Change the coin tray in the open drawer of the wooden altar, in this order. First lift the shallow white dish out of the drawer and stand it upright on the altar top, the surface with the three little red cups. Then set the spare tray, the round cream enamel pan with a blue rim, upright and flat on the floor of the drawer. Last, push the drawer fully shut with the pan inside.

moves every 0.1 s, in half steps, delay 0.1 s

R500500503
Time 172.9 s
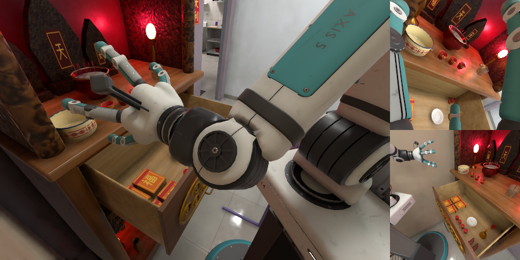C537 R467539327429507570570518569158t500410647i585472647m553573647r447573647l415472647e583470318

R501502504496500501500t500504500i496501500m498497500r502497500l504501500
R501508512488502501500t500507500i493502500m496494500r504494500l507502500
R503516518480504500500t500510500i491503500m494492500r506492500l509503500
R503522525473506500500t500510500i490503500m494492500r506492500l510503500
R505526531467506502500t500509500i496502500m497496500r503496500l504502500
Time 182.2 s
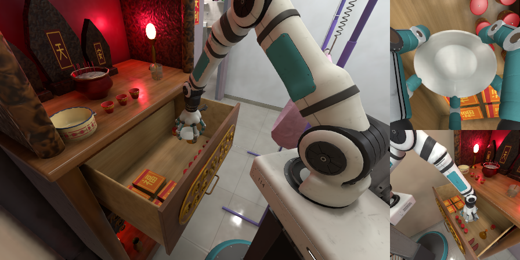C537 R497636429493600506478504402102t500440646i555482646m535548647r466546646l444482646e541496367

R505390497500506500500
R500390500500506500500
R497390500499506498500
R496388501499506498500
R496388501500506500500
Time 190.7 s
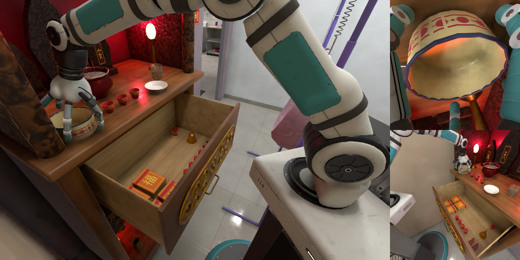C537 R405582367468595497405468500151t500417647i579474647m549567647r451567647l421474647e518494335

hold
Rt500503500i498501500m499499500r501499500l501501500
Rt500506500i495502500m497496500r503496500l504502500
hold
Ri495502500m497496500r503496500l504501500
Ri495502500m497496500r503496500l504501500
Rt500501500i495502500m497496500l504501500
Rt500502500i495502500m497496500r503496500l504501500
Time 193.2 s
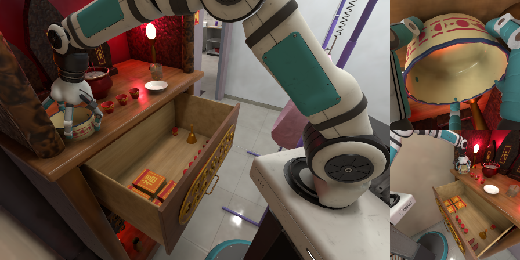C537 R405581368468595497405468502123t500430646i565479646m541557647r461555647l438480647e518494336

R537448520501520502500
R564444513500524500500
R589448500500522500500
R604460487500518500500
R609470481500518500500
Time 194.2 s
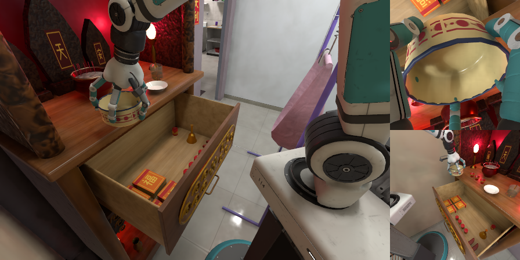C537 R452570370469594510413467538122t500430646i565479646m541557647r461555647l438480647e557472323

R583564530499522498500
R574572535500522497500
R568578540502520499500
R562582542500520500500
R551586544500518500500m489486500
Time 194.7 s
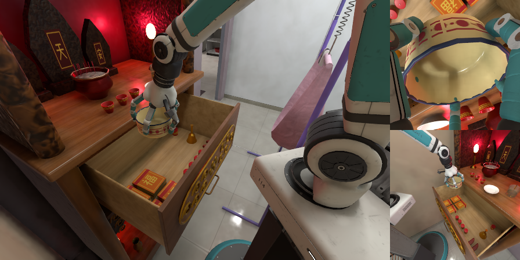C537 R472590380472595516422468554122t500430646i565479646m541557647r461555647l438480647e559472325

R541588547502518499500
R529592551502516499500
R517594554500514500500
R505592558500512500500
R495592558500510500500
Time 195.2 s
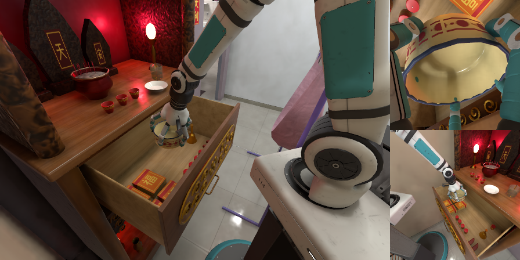C537 R479615394475595519431468565122t500430646i565479646m541557647r460555647l438480647e545479340

R486590559501508502500
R483590559503508500500
R480588558502506499500
R479588557500506500500
R480588558501508502500
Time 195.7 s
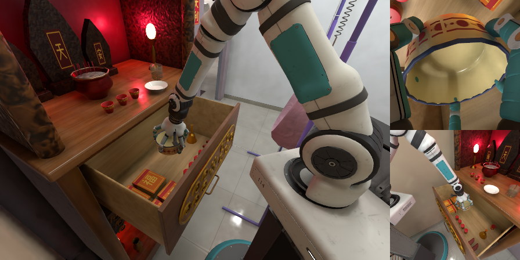C537 R474641410476595521435469569122t500430646i565479646m541557647r460555647l438480647e529496358

R481588556501508502500
R482582550501506502500
R484574543501504502500i482507500r511487500l517504500
R484568533503504500500
R485564523
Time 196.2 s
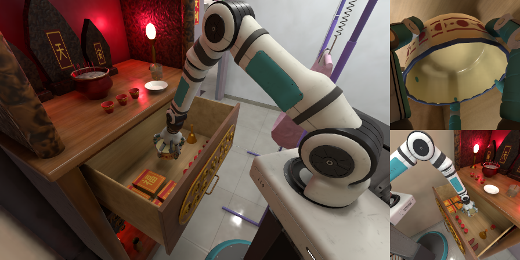C537 R469664424477595523439468573122t500430646i565480647m541557647r460555647l438480647e520517371

R485558513
R490552507
R497544502
R502534499
R502522499
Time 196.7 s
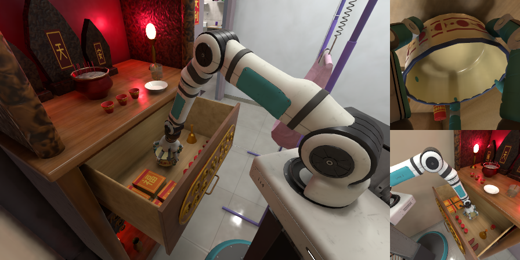C537 R466678426477595523440468573123t500430646i565480647m541557647r460555647l438480647e516530374

R500514497
R500506497
R502500499t500510501i487504500m492490500r509490500l513503500
Rt500503500i495501500m497496500r503497500l504501500
Rt500499500i501500500m501500500r500501500l499500500
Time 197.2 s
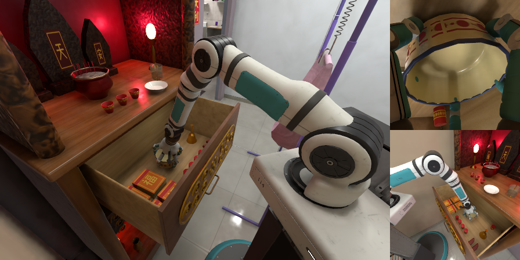C537 R466680426477595523440467573124t500429646i566479646m541557646r460556646l437480647e516532375

Rm500501500
R503498498t500499500i501500500m501501500r500501500
Rt500499500r499500500l499499500
Rt500497500i503499500m502502500r498502500l497499500
Rt500494500i507497500m504506500r496506500l491497500
Rt500493500i509496500m506508500r494508500l489496500
Ri507497500m504506500r496506500
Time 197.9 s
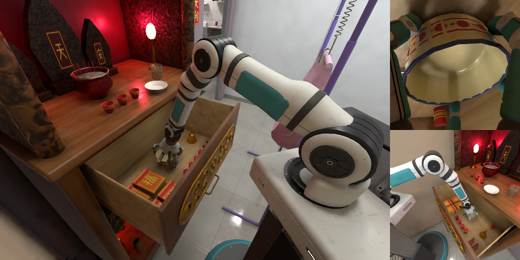C537 R466680426477595523440467573135t500424646i571478647m544562647r457560647l431478647e516532375

Rm502502500
Ri501500500m500499500
hold
Rm499499500
hold
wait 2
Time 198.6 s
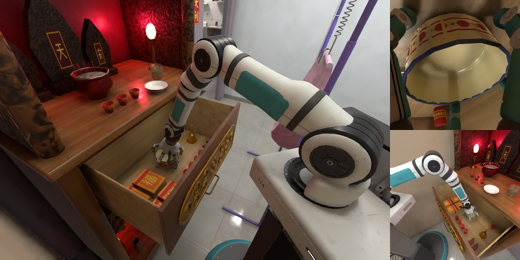C537 R466680426477594523440467573143t500420646i576476647m547565647r454564647l425475647e516532375

hold
hold
R500496497
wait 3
R505480497
R509460496
R513434493
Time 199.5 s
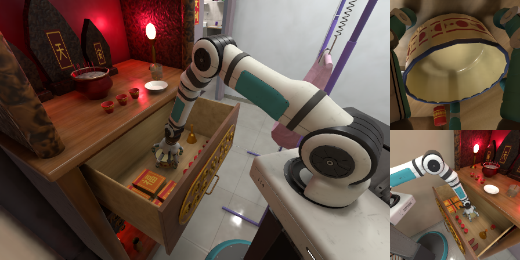C537 R466677425477594524440467573143t500420646i576476647m547565647r454564647l425475647e517528374

R520418490
R537410490502498499500
R555412488503496498500
R567416487506494498500
R574420487506494498500
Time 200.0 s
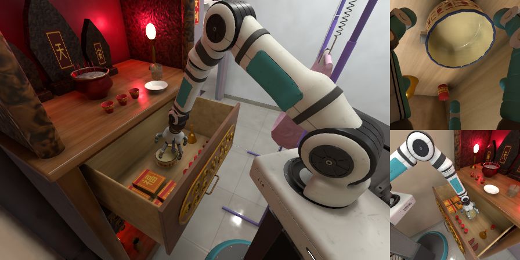C537 R476656423477594525438466571143t500420646i576476647m547565647r454564647l425475647e527507368

R575418491505494497500
R566414497506492498500
R560410504506492498500
R553406509506492498500
R545402515504492499500
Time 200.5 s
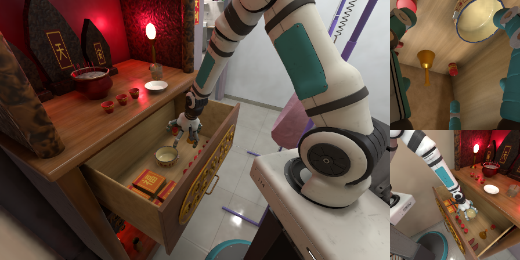C537 R493633422477593529433463564143t500420646i576476647m547565647r454564647l425475647e543488358

R538400519502492499500
R533400523502490499500
R535402522503490498500
R548410512500490497500
R566422500499490498500
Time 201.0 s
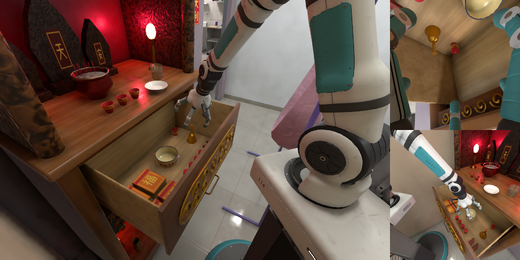C537 R503606428475592530427462557143t500420646i576476647m547565647r454564647l425475647e558477345

R582446484497490500500
R593468468496492498500
R597488460495492496500
R597500457493492497500
R596506456494492499500
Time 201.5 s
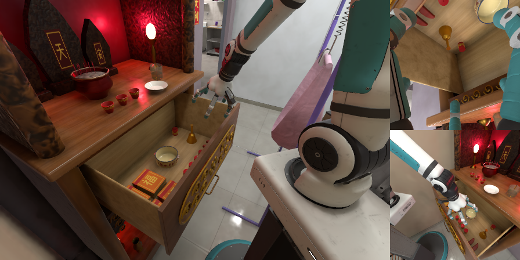C537 R527596421474593524422465551143t500420646i576476647m547565647r454564647l425475647e570471332

R598506455494492499500
R597506453493492497500
R593512455493492497500
R585532461495492496500
R573558468495494496500
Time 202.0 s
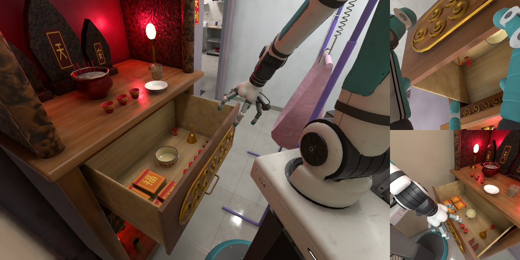C537 R553598409472594517418467546143t500420646i576476647m547565647r454564647l425475647e575470324

R543584481
R515598494499498498500
R500600500
R496588501
R496566501
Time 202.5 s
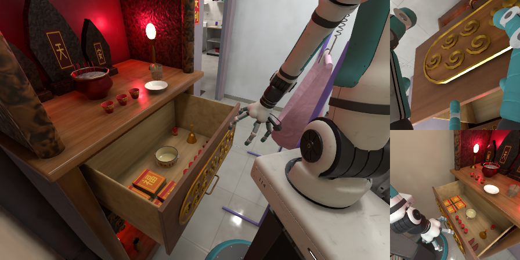C537 R561622406472595514416469545143t500420646i576476647m547565647r454564647l425475647e576476347

R497544500
R498520497
R498504497
hold
hold
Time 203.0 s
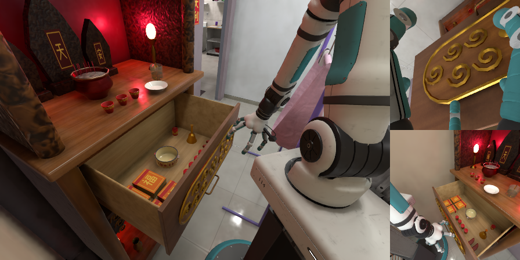C537 R561630406473595515416469545143t500420646i576476647m547565647r454564647l425475647e576478353

hold
hold
R497500500
R494500499
hold
hold
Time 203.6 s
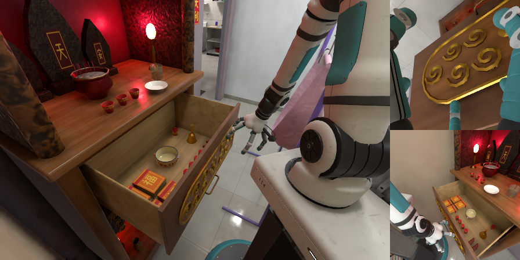C537 R560630406473595515416469545143t500420646i576476647m547565647r454564647l425475647e576479353

hold
R489500505
R477500512
R470500514
R469498515
R463500517501500502500
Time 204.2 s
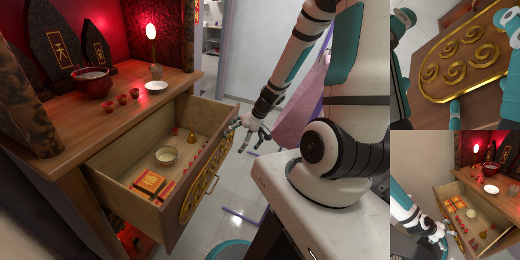C537 R556630409473595515416469545142t500420646i576476647m547564647r454563647l425475647e574479355

R451502525501500504500
R437504533502500506500m501505499r500505499
R425504539503500505500m501506499r500507499
R418504544503500505500m501507499r500508499
R417504545505500507500m501508498r500509499
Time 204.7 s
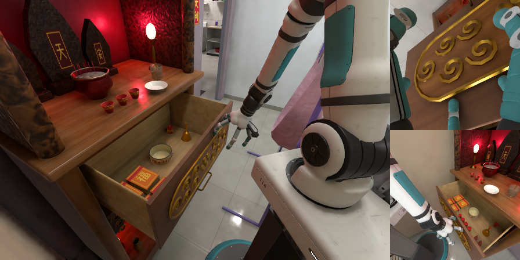C537 R541631416469594517418465545138t500420646i576476647m546560647r453560647l425475647e567483360

R417504545505500507500m501508498
R417504545505498507500m501509498r500509498
R417504545506498508500
R417502545504500509500m502508498r500509498
R414502544503500508500m502508498
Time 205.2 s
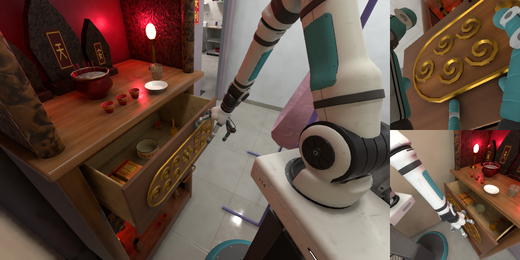C537 R520632428463591520420458543141t500420646i576476647m546563647r453563647l425475647e558489366

R414500544505500507500r499509498
R415500543506498508500m502508498
R415500543506498508500m502508498
R418500544506500508500r499509498
R423500540505500507500
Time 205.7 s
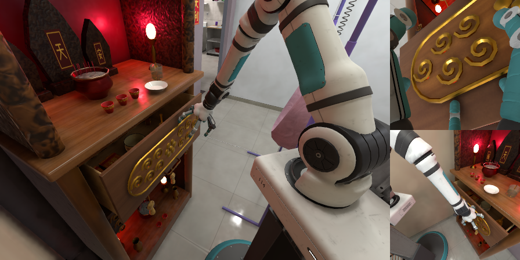C537 R499634439458588523423452542143t500420646i576476647m546564647r453564647l425475647e548496372

R434500535505498507500m503507498r499508498
R444498528
R460496519503500505500m503506499
R472496513m503505499
R483496507m502504499
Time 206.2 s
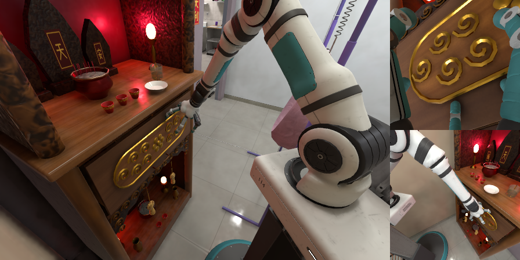C537 R485634447454585525425448541146t500420646i576476647m547567646r454567646l425475647e543502375

R487496507r499505499
R489496505m502503499r499504499
R491496504
R490496503m501503499r498504499
R490498503r498504499
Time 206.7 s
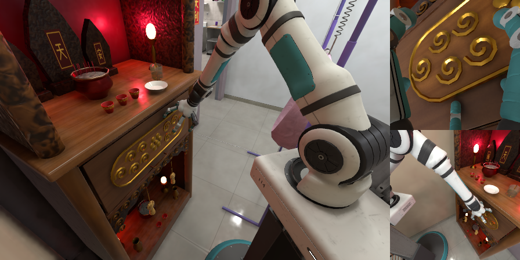C537 R482634448454585525425447541145t500420646i576476647m548565646r454565646l425475647e542503375

R488498504
R489500505
R489500505
Rm500507499r498508498
hold
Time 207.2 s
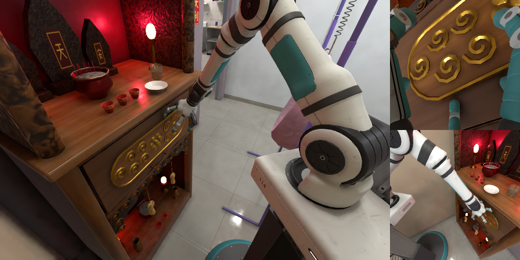C537 R482634449453584526426446540141t500420646i576476647m548562647r454561647l425475647e542503375

Rm500509499r497510498
R493502500t500499500i501499500m500510498r497512498l498500500
R505498494498500497500t500496500i504498500m503514498r494516497l495499500
R524490485497500495500t500492500i508497500m506518497r492519496l492498500
R549480472497500492500t500492501i508497500m508518496r490520495l492497500
R570476460496500491500t500494500m506511497r492513495
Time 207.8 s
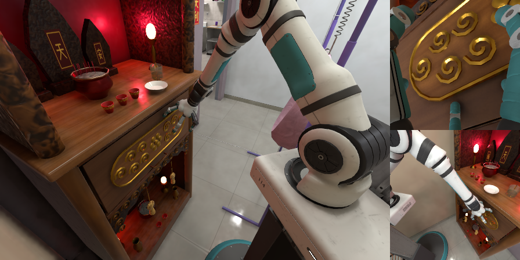C537 R485632447454586524425448541158t500414646i582473646m551576645r448576645l418474647e545499373

R579474456496500491500m501497501r500497502
R577476457494500492500m498491503r504489505
R560482467495500493500r503491503
R540488477497500495500
R518494487
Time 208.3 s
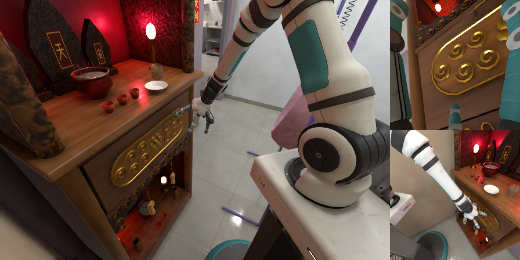C537 R503627437460589521422455543158t500410646i585472646m553574646r448572649l414472647e553490366

R505496494r499501498
hold
hold
hold
hold
hold
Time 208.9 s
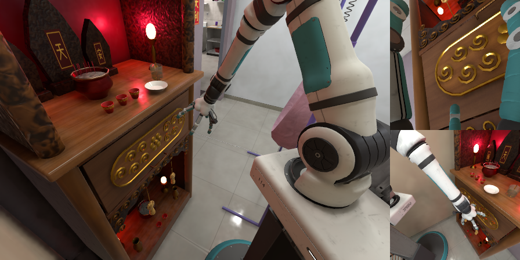C537 R505626436461590521421456543158t500410646i585472646m553573646r447573646l414472647e553489366

R502498496
hold
hold
hold
hold
hold
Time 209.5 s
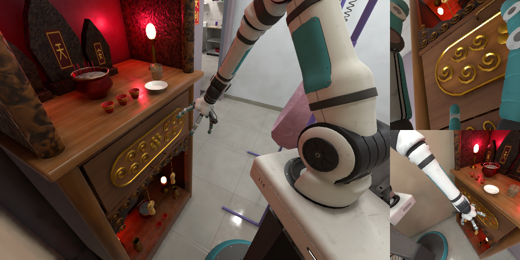C537 R505626436461590521421456543158t500410646i585472646m553573646r447573646l414472647e553489366

hold
hold
hold
hold
hold
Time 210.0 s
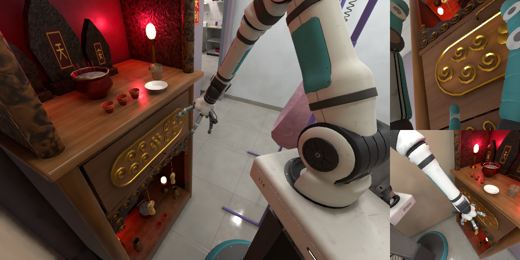C537 R505626436461590521421456543158t500410646i585472646m553573646r447573646l414472647e553489366

done
